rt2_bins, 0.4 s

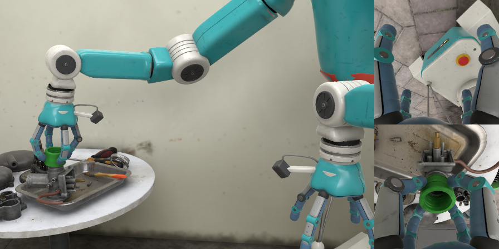R 536 -590 108, 12 -11 -99, 99 1 12, 42, tips 0 -27 123, 28 0 123, 0 28 123, -27 0 122. L 287 -40 67, -1 0 -100, 0 -100 0, 126, tips 0 73 123, 73 0 123, 0 -73 123, -73 0 123. Camera 831 262 396, -60 -76 -25, -78 62 0

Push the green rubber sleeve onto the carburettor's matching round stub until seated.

0 129 127 124 142 144 129 201 128 128 128 128 127 128 129 128 129 128 127 129 128 128 128 128 128 128 0 128 128 128 128 128 128 128 128 128 128 128 128
